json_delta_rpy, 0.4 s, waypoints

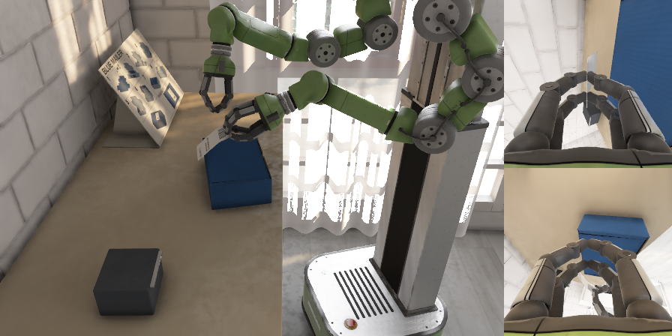R 531 -148 166, 22 36 -91, -98 7 -21, 0, tips 19 -6 146, 18 7 146, -18 6 146, -18 -7 146. L 518 11 175, 91 -8 -40, -40 5 -92, 0, tips 18 3 146, 18 -6 146, -18 -6 145, -18 4 146. Base. Camera 696 1066 754, -18 -82 -55, -97 23 -2

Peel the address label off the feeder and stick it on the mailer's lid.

{"right": {"position": {"x": 0.8, "y": -0.1, "z": -0.5}, "thumb": {"thumb_x": 0.0, "thumb_y": 2.8, "thumb_z": -1.6}, "index": {"index_x": 0.0, "index_y": -2.9, "index_z": -1.5}, "middle": {"middle_x": 0.0, "middle_y": -3.1, "middle_z": -2.0}, "ring": {"ring_x": 0.0, "ring_y": 3.3, "ring_z": -1.2}}, "left": {"position": {"x": -41.3, "y": -32.7, "z": -7.5}, "rotation": {"roll": -0.5, "pitch": 0.6, "yaw": 0.5}, "thumb": {"thumb_x": 0.0, "thumb_y": -26.4, "thumb_z": -17.9}, "index": {"index_x": 0.0, "index_y": 38.6, "index_z": -28.6}, "middle": {"middle_x": 0.0, "middle_y": 35.3, "middle_z": -26.2}, "ring": {"ring_x": 0.0, "ring_y": -35.9, "ring_z": -27.1}}}
